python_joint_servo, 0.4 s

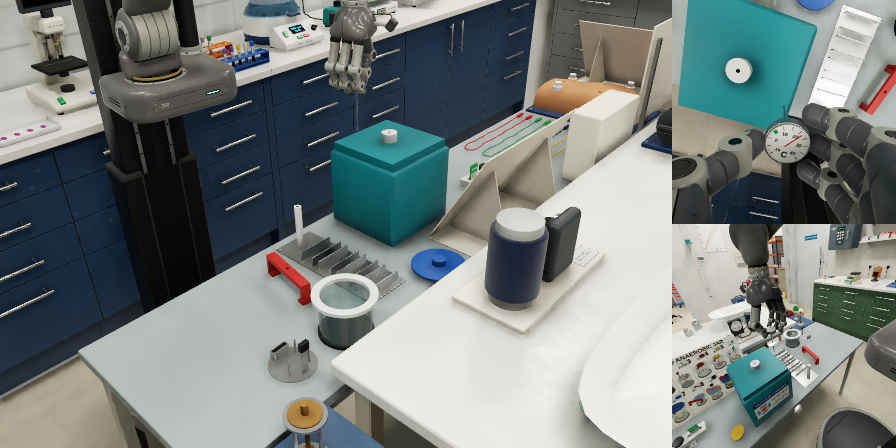R joints -2 25 52 109 -43 67 117, 410 344 402, 1 -1 -100, 34 -94 2, 39, tips 0 -29 176, 30 25 178, 0 33 179, -30 25 177. Torso joints 918. Camera 1503 -563 868, -68 52 -52, 62 78 -4
arm.servo_j([-0.043, 0.438, 0.902, 1.908, -0.744, 1.177, 2.037])
arm.gripper.move(0.039)
arm.move_thumb(0.000, -0.029, 0.176)
arm.move_index(0.030, 0.025, 0.178)
arm.move_middle(0.000, 0.033, 0.179)
arm.move_ring(-0.030, 0.025, 0.177)
torso.move(0.918)

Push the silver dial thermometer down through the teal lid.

arm.servo_j([-0.226, 0.542, 0.841, 1.681, -0.828, 1.331, 2.046])
arm.gripper.move(0.023)
arm.move_thumb(0.000, -0.024, 0.175)
arm.move_index(0.030, 0.025, 0.177)
arm.move_middle(0.000, 0.024, 0.177)
